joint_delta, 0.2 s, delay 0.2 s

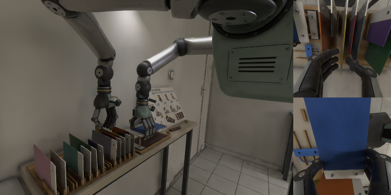R joints 97 10 -122 97 -59 2 -5, 488 -30 884, 3 0 -100, -100 -1 -3, 82, tips 0 -53 144, 23 47 146, 0 47 146, -23 47 146. L joints 98 23 -114 89 -69 8 66, 563 129 941, 0 -1 -100, -1 100 -1, 17, tips 0 18 145, 23 -16 147, 0 -17 147, -23 -16 147. Torso joints 799. Base. Camera 28 496 1166, 63 -77 -14, -77 -64 5

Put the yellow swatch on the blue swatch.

R459579499520600469436485t500518500i500491500m500491500r500491500 L483494488488519490496490t500495500i500506500m500505500r500505500 T504 B500500500
